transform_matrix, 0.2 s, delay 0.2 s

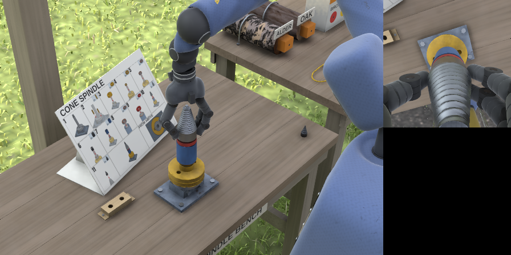R 653 -90 241, -2 -1 -100, -35 -94 2, 48, tips 0 -35 176, 15 37 178, -15 35 178. Base. Camera -255 856 1297, 53 -57 -62, -73 -69 1
matrix: 0.935 -0.353 -0.023 0.653 -0.353 -0.936 -0.010 -0.090 -0.018 0.017 -1.000 0.241; gripper: 0.048; thumb: 0.000 -0.035 0.176; index: 0.015 0.037 0.178; middle: -0.015 0.035 0.178
base: 0.000 0.000 0.000

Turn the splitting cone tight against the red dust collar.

matrix: 0.474 -0.880 -0.031 0.655 -0.881 -0.474 0.000 -0.092 -0.015 0.027 -1.000 0.242; gripper: 0.033; thumb: 0.000 -0.011 0.168; index: 0.015 0.016 0.173; middle: -0.015 0.015 0.172
